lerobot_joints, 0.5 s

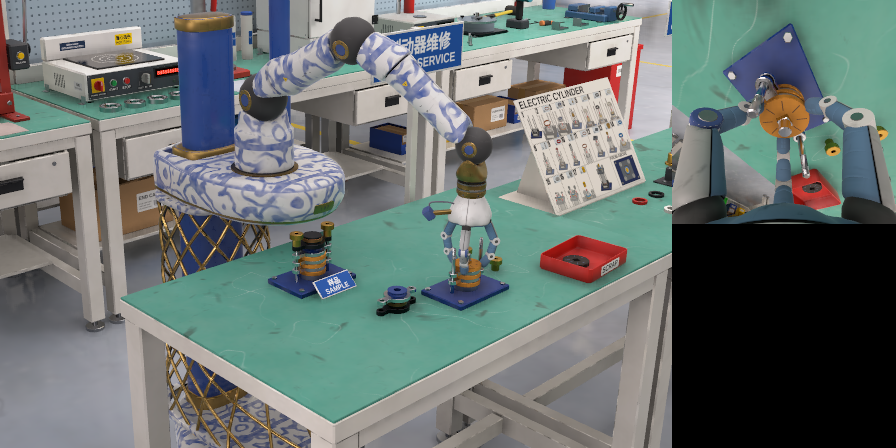R joints 2 54 20 80 -21 49 -97, 603 98 70, 0 0 -100, -51 86 1, 53, tips 0 -33 146, 30 18 146, -31 17 146. Torso joints 579. Base. Camera 1769 -1375 848, -68 64 -35, 68 73 1
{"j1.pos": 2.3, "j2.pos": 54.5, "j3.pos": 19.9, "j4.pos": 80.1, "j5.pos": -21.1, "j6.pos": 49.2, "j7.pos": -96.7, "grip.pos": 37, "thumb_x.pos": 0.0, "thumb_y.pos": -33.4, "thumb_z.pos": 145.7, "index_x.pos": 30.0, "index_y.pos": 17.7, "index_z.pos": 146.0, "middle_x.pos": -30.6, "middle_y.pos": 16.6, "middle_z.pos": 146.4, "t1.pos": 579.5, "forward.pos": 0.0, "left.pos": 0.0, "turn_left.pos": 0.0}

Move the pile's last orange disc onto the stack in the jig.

{"j1.pos": 2.3, "j2.pos": 54.6, "j3.pos": 19.9, "j4.pos": 80.1, "j5.pos": -21.1, "j6.pos": 49.1, "j7.pos": -96.7, "grip.pos": 51, "thumb_x.pos": 0.0, "thumb_y.pos": -43.4, "thumb_z.pos": 145.8, "index_x.pos": 37.8, "index_y.pos": 21.9, "index_z.pos": 146.2, "middle_x.pos": -38.2, "middle_y.pos": 21.4, "middle_z.pos": 146.5, "t1.pos": 579.4, "forward.pos": 0.0, "left.pos": 0.0, "turn_left.pos": 0.0}
